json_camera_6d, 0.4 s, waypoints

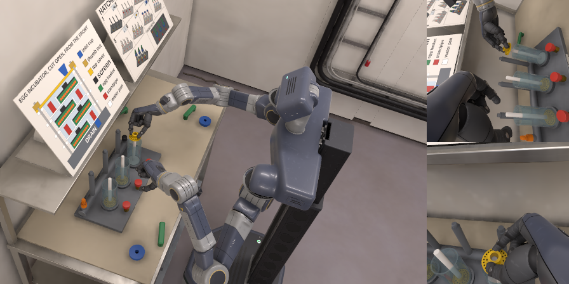R -299 -34 1686, -38 91 15, -90 -40 16, 7, tips 15 30 125, 16 60 126, 7 44 68, -9 40 60, -20 38 54. L -240 131 1482, -71 42 57, 13 87 -47, 25, tips 14 -19 124, 15 -75 126, 7 -44 74, -10 -40 66, -21 -39 60. Base. Camera 2344, 17 -64 -75
{"right": {"position": [-0.299, -0.034, 1.686], "rotation": [-0.207, 0.070, -0.976, -0.901, -0.403, 0.163], "gripper": 0.007, "thumb": [0.015, 0.030, 0.125], "index": [0.016, 0.060, 0.126], "middle": [0.007, 0.044, 0.068], "ring": [-0.009, 0.040, 0.060], "little": [-0.020, 0.038, 0.054]}, "left": {"position": [-0.240, 0.131, 1.482], "rotation": [0.693, 0.258, 0.673, 0.134, 0.871, -0.473], "gripper": 0.025, "thumb": [0.014, -0.019, 0.124], "index": [0.015, -0.075, 0.126], "middle": [0.007, -0.044, 0.074], "ring": [-0.010, -0.040, 0.066], "little": [-0.021, -0.039, 0.060]}, "base": [0.000, 0.000, 0.000]}

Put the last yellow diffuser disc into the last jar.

{"right": {"position": [-0.304, -0.017, 1.705], "rotation": [-0.208, 0.070, -0.976, -0.901, -0.402, 0.163], "gripper": 0.000, "thumb": [0.016, 0.042, 0.121], "index": [0.018, 0.048, 0.122], "middle": [0.007, 0.043, 0.068], "ring": [-0.010, 0.040, 0.060], "little": [-0.020, 0.038, 0.054]}, "left": {"position": [-0.240, 0.131, 1.482], "rotation": [0.693, 0.259, 0.673, 0.134, 0.870, -0.473], "gripper": 0.024, "thumb": [0.015, -0.020, 0.124], "index": [0.015, -0.075, 0.126], "middle": [0.007, -0.044, 0.074], "ring": [-0.010, -0.040, 0.066], "little": [-0.021, -0.039, 0.060]}, "base": [0.000, 0.000, 0.000]}
